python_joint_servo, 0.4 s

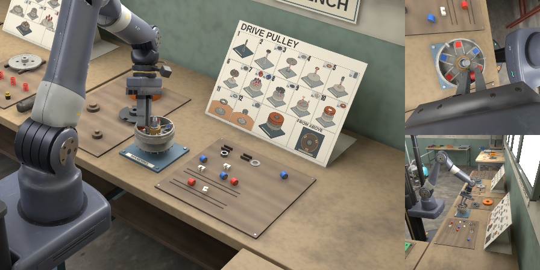R joints -12 35 93 -13 78 98, 402 17 89, -36 -30 -88, -91 -10 41, 13. Torso joints 447. Base. Camera -681 -969 1000, 68 49 -54, 61 -79 5
arm.servo_j([-0.205, 0.604, 1.618, -0.230, 1.365, 1.711])
arm.gripper.move(0.013)
torso.move(0.447)
base.move(0.000, 0.000, 0.000)

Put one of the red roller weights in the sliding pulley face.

arm.servo_j([-0.221, 0.567, 1.637, -0.262, 1.352, 1.683])
arm.gripper.move(0.008)
